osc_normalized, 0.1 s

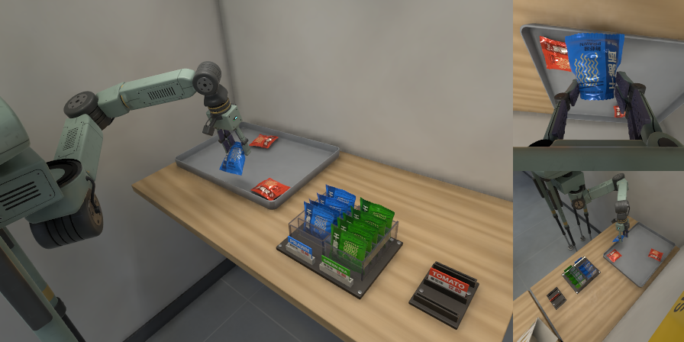R 725 23 963, 25 0 -97, -12 99 -3, 57. Base. Camera 156 -702 1438, 56 64 -53, 70 -71 -12

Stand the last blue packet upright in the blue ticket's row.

[-0.044, -0.138, 0.015, 0.006, -0.082, -0.010, 0.05, 0.000, 0.000, 0.000]
